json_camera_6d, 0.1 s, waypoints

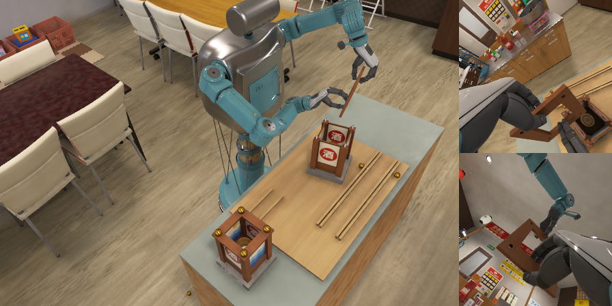R 478 -210 1438, 88 41 -25, 7 -63 -77, 26, tips 15 25 124, 21 65 125, 4 66 126. L 498 -287 1334, -10 61 79, -88 -42 22, 13, tips 16 -32 125, 21 -60 126, 4 -60 126. Base. Camera 2101, -10 -68 -73
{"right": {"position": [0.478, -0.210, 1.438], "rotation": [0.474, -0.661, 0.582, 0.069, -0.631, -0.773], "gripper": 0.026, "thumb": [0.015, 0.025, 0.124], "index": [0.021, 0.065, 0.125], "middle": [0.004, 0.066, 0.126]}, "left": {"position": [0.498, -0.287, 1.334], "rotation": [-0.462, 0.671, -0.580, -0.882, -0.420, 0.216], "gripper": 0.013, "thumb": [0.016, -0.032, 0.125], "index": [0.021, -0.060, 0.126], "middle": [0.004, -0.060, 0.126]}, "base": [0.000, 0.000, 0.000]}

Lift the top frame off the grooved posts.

{"right": {"position": [0.477, -0.211, 1.438], "rotation": [0.474, -0.661, 0.582, 0.068, -0.631, -0.773], "gripper": 0.011, "thumb": [0.017, 0.051, 0.116], "index": [0.020, 0.049, 0.120], "middle": [0.004, 0.056, 0.122]}, "left": {"position": [0.498, -0.288, 1.334], "rotation": [-0.461, 0.675, -0.576, -0.881, -0.423, 0.210], "gripper": 0.000, "thumb": [0.015, -0.038, 0.125], "index": [0.021, -0.053, 0.126], "middle": [0.004, -0.054, 0.126]}, "base": [0.000, 0.001, 0.000]}
